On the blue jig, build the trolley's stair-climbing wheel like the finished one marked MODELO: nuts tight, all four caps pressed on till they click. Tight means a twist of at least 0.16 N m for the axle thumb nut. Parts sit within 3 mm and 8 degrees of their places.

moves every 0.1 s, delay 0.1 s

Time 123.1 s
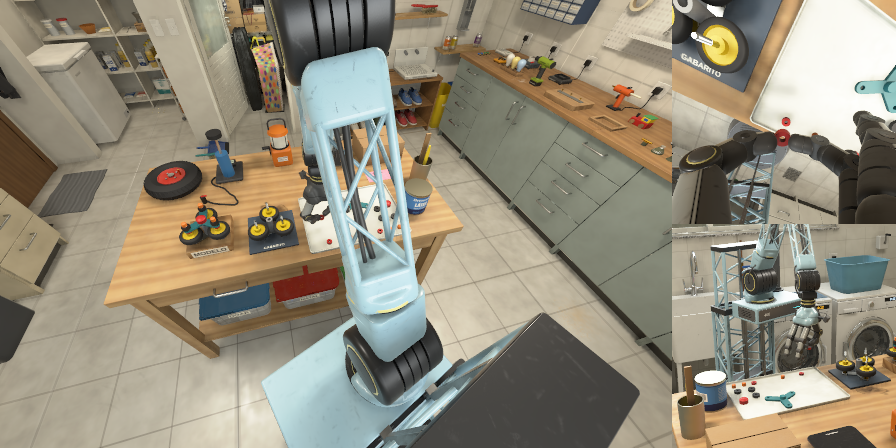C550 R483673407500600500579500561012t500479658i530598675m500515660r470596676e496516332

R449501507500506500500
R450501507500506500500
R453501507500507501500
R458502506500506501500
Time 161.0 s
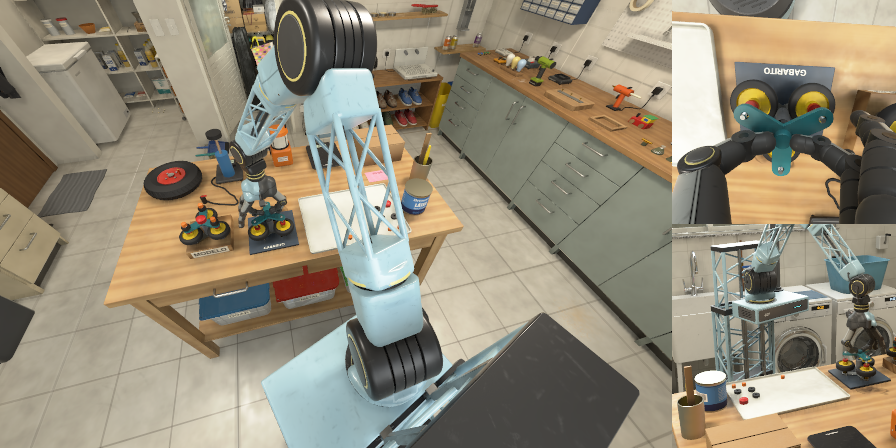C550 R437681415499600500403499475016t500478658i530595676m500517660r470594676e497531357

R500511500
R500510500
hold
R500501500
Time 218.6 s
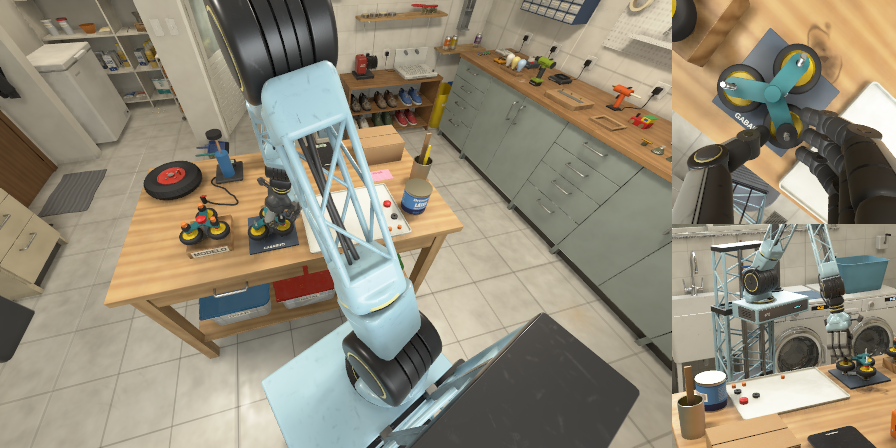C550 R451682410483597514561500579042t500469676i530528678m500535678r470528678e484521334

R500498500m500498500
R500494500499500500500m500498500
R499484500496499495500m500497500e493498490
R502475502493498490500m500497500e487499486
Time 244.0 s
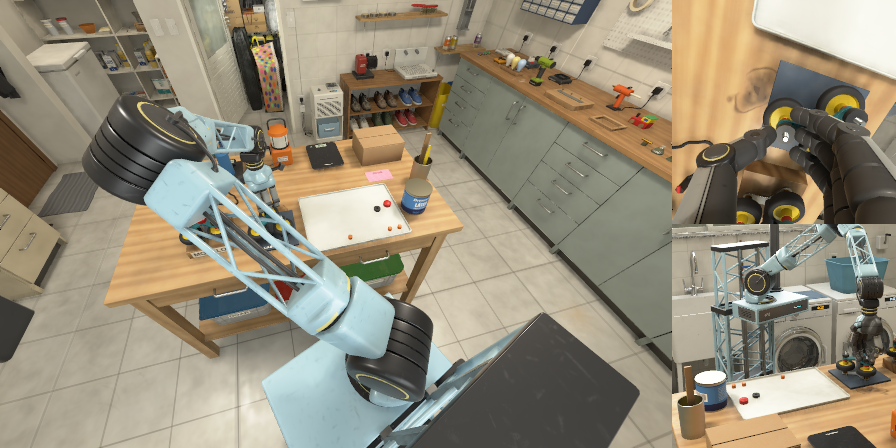C550 R433679429500600500549500413023t500478676i530516678m500524679r470519677e435554327

Rt500499500i500501500m500501500r500501500
R501500500499499500500i500502500m500501500r500502500
R500497500500491500500t500499500m500501500
R500494500500480500500t500499500i500503500m500502500r500503500
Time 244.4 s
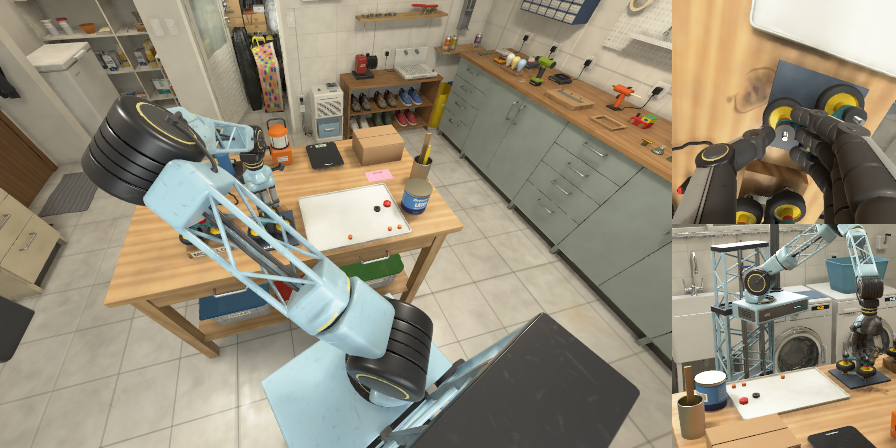C550 R433679429500600500549500413026t500476676i530518678m500525679r470520677e436553327

R500492499500469500500t500495500i500506500m500505500r500506500
R500494500500460500500t500493499i500509500m500505499r500507500
R500497500500455500500t500495499i500508500m500503499
R500498500500453500500t500497500m500500499
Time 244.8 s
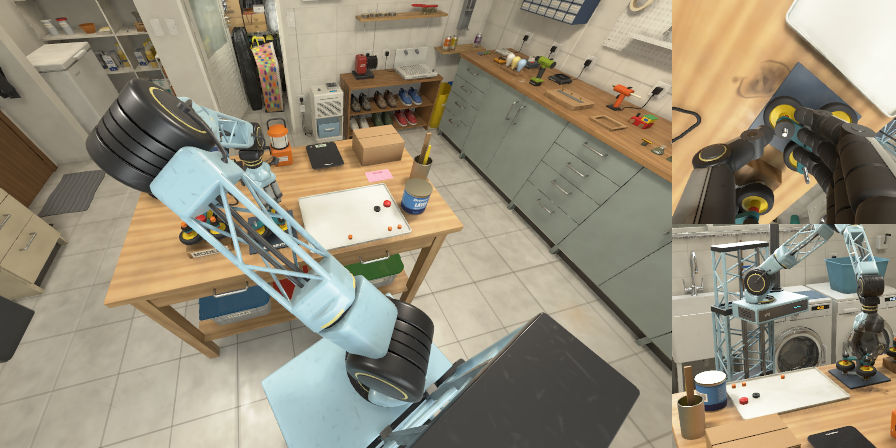C550 R433677429500600500585500448035t500471676i530525678m500530679r470527677e443547330

R500499499500453500500m500499500
R500500499500454500500e516489508
R500500499500454501500m500499500
R500500499500453501500r500500501
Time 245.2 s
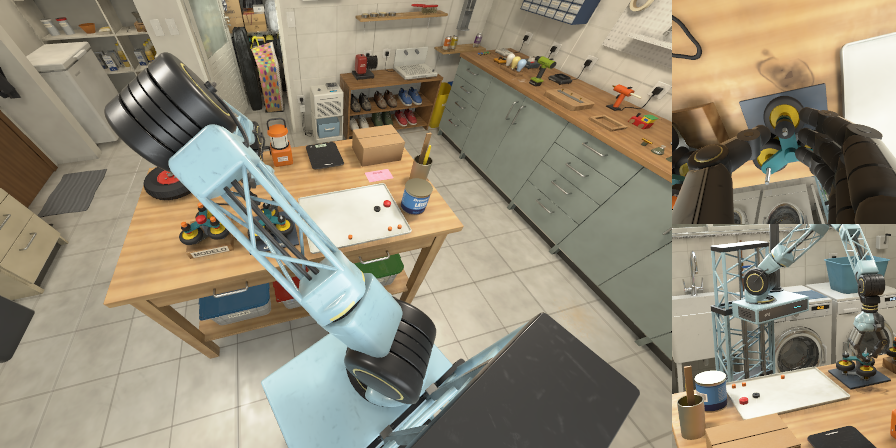C550 R433677429500600500599500516037t500469676i530528678m500529678r470528678e450542334

R501499499500453500500
R501499499500453500500
R500500500500453500500
R501500500500452500500
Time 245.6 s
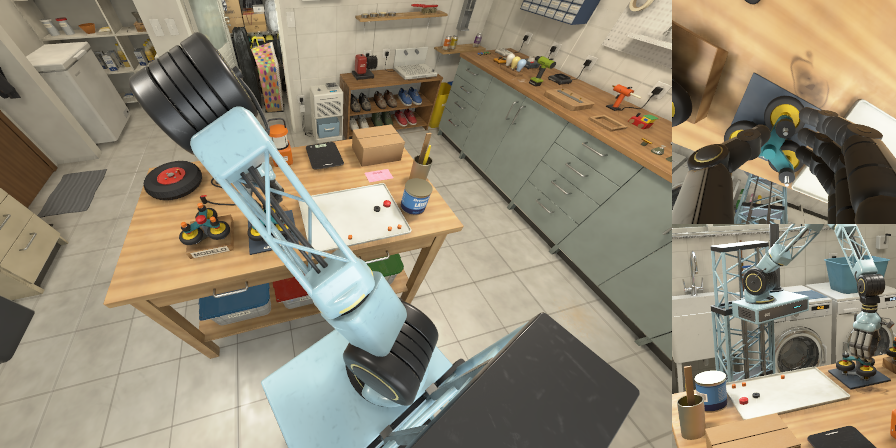C550 R433677428500600500564500577036t500469676i530528678m500529678r470528678e459538339

R501500500500452500500
R501499500500452501500e518494510
R501499500500451501500
R501500500500451500500
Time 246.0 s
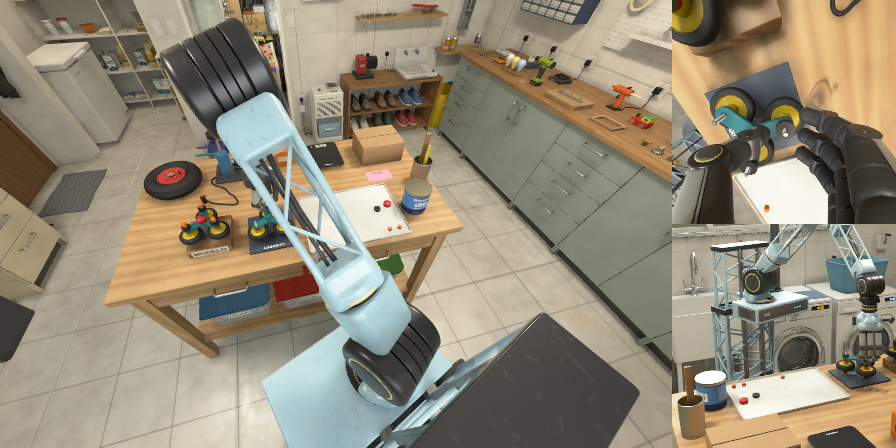C550 R434676428500600500496500600036t500469676i530528678m500529678r470528678e467535343

R501499500500452500500
R501499501500452500500
R501500501500451500500
R501500501500451500500
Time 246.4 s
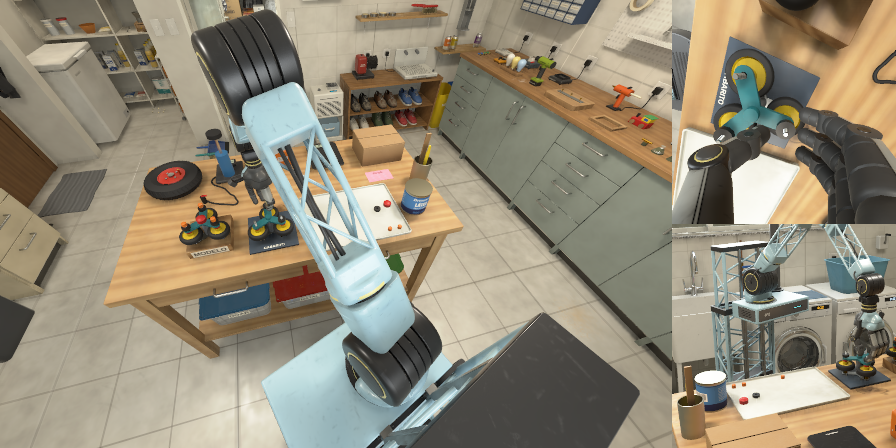C550 R434676428500600500423500564036t500469676i530528678m500529678r470528678e475534348

R501500501500452500500
R501500500499452500500
R500500501499452500500
R500500501500451500500
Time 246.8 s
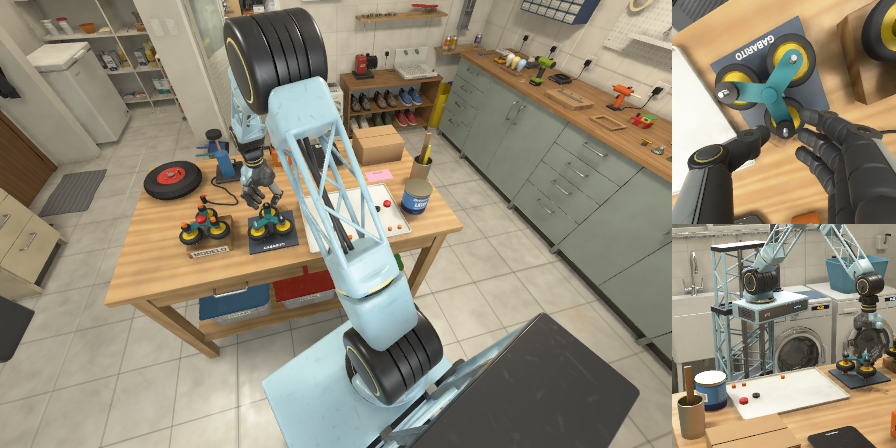C550 R434676428500600500400500505036t500469676i530528678m500529678r470528678e483534354

R500500501500451500500
R500500500500452500500e515502510
R500500501500452500500
R500500500500451500500
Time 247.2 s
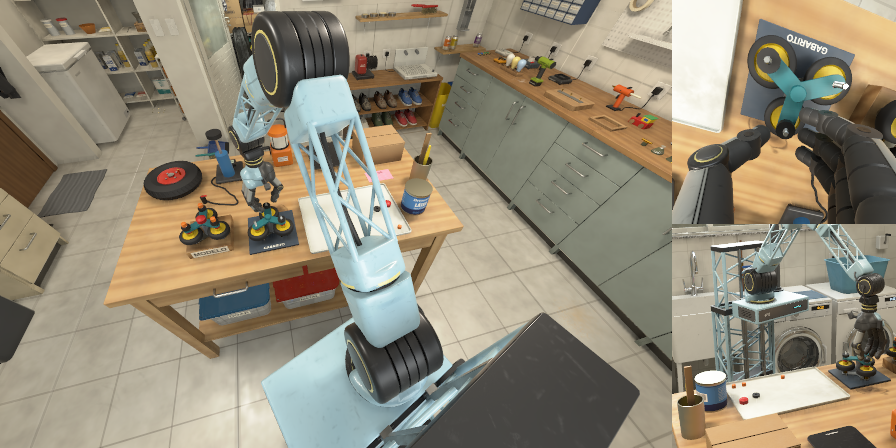C550 R434676429500600500429500430036t500469676i530528678m500529678r470528678e490534358

R500500501500451501500
R499500501500452501500
R499500500500452500500
R499502499500452500500
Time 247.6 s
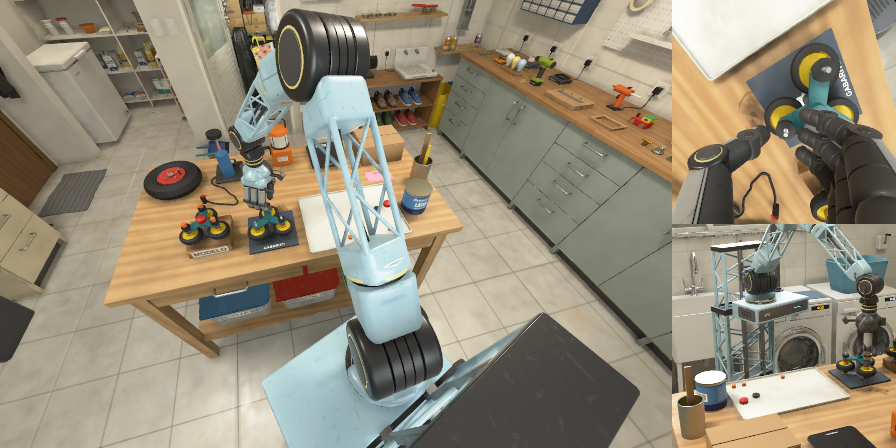C550 R434676429500600500486500401036t500469676i530528678m500529678r470528678e498536364

R499504500500453500500
R500506500500460500500
R500507500500470500500
R500506499500484500500e502504505
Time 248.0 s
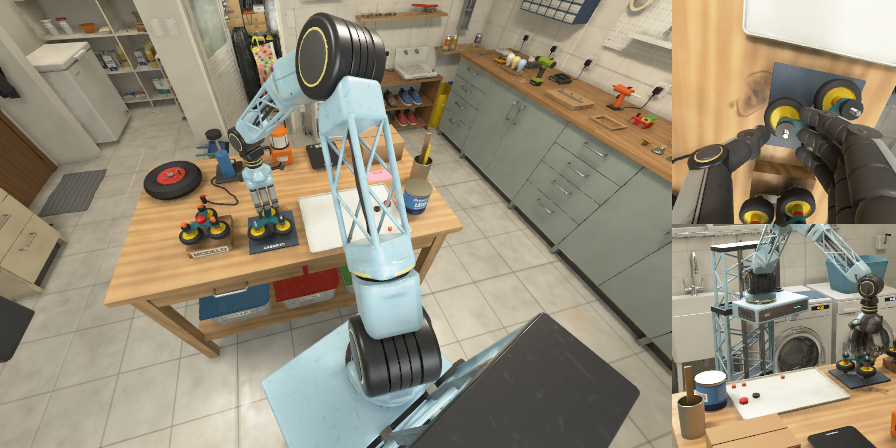C550 R433678429500600500548500413036t500469676i530528678m500529678r470528678e504540370

R500502500500495500500e499500500
hold
hold
hold
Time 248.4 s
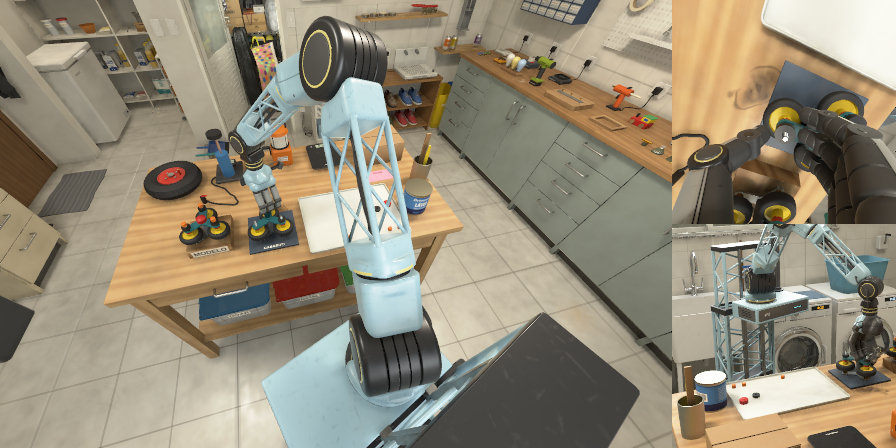C550 R433679429500600500556500417036t500469676i530528678m500529678r470528678e504540370

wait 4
Rt500504500i500498501m500496500r500496500
Rt500505500i500496501m500495500r500494500
Rt500505500i500496500m500495500r500494500
Rt500505500i500494500m500495500r500494500
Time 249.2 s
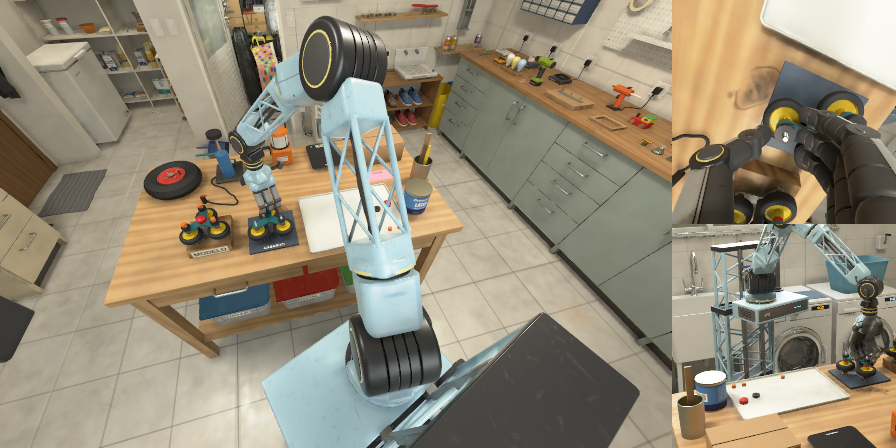C550 R433679429500600500556500417030t500473676i530526678m500526678r470524678e504540370

Rt500502500i500498500m500499500r500499500
Rt500504499i500498499m500497499r500498499
Rt500509497i500496498m500495498r500496498
Rt500511496i500495498m500493498r500494498
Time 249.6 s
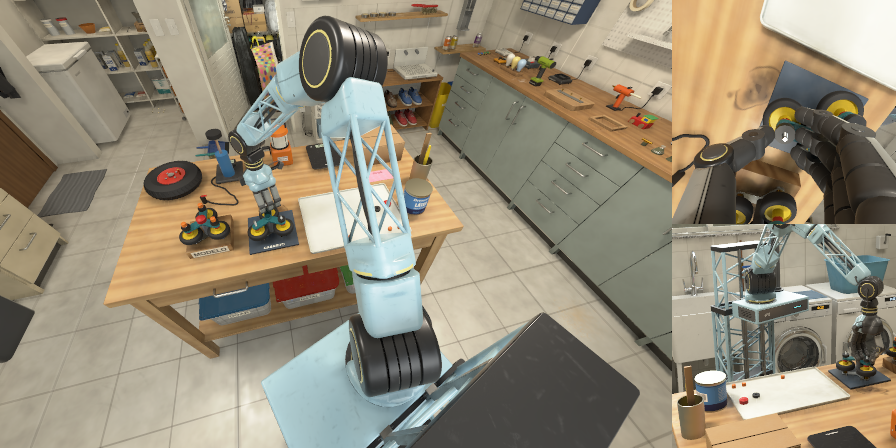C550 R433679429500600500556500417024t500477675i530521677m500524678r470520678e504540370

R500500500500511500500t500510496m500493498
R500500499500531500500t500511496i500496499m500490497r500495499
R501500499500544500500t500510497
R501500499500548500500t500509497r500498500
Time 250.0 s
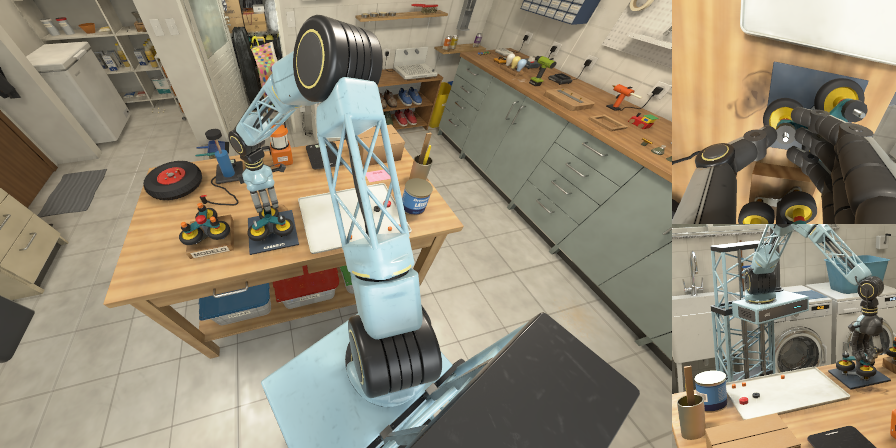C550 R434679429500600500520500402022t500479675i530516676m500524678r470514676e500539367

R501500499500549500500i500499500m500490498
R501500499500549500500t500508497
R501500499500549500500t500507498i500500501m500491498r500501500
R500500499500549500500t500506498i500501501
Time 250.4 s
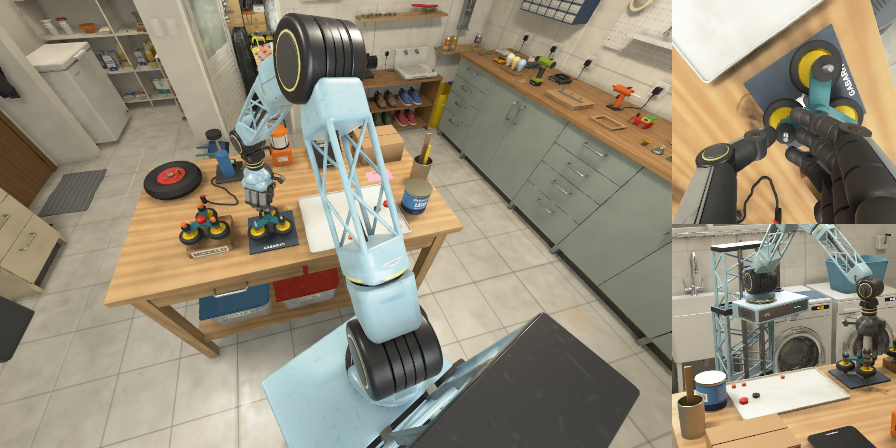C550 R434679429500600500441500419022t500479675i530516676m500524679r470514676e493536362

R500500499500549500500
R500500499500548500500t500505499m500492498r500502501
R500500499500548500500i500501500m500493498e479498486
R500500499500549500500
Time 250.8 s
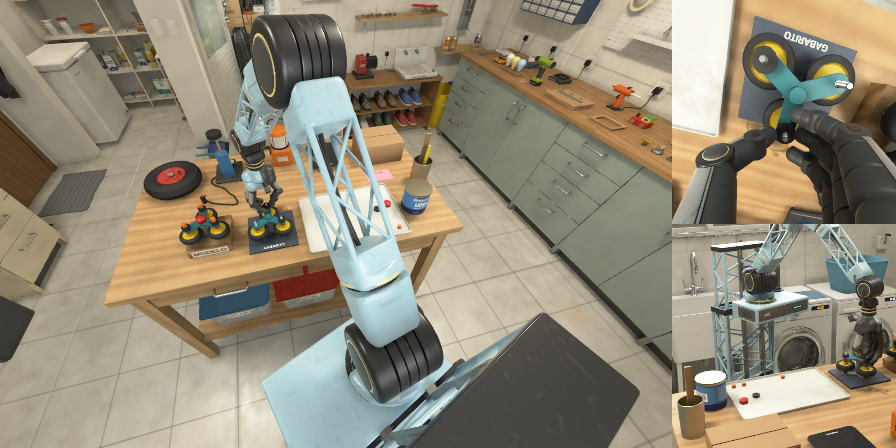C550 R434679428500600500404500471023t500478675i530517677m500524679r470515677e485535356

R500500499500549500500t500504498i500501500m500494498
R500501499500549500500t500503499i500501501r500501500
R500501499500548500500
R500500499500548500500i500501500m500493498
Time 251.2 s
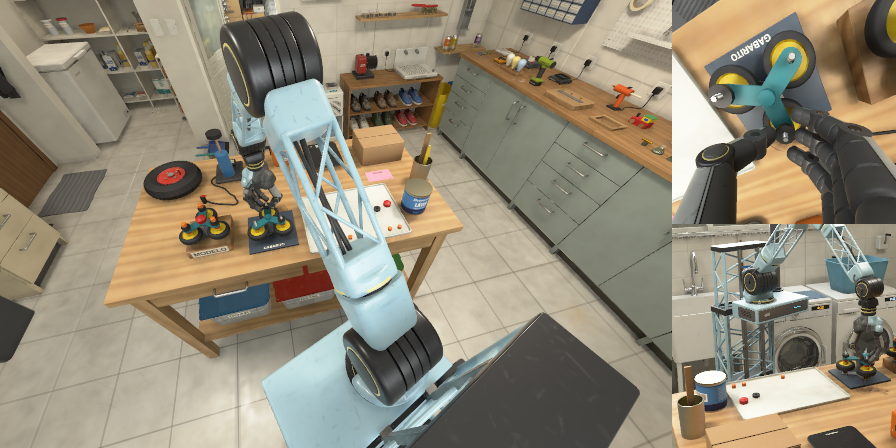C550 R434679428500600500410499543023t500478675i530518678m500524678r470516677e477535351

R500500499499549500500
R499501499499549500500
R499501499500548499500t500504499
R500500499500548499500t500505499i500499500r500499500
